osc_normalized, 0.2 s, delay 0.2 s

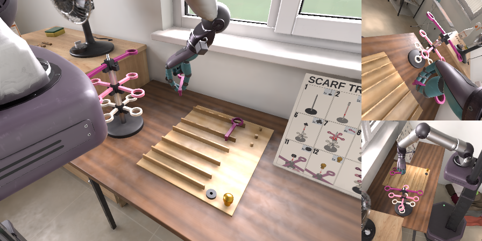R 501 139 208, 9 1 -100, -56 83 -4, 7, tips 15 35 125, 24 56 125, 7 57 125, -10 43 56, -22 42 51. Base. Camera 51 -325 563, 55 57 -61, 70 -71 -3

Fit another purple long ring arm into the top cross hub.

[-0.124, 0.274, 0.195, -0.025, 0.041, 0.376, 1.00, 0.000, 0.000, 0.000, 0.000, 0.000, 0.000, 0.000, 0.000, 0.000, 0.000, 0.000, 0.000, 0.000, 0.000, 0.000, 0.000, 0.000, 0.000]
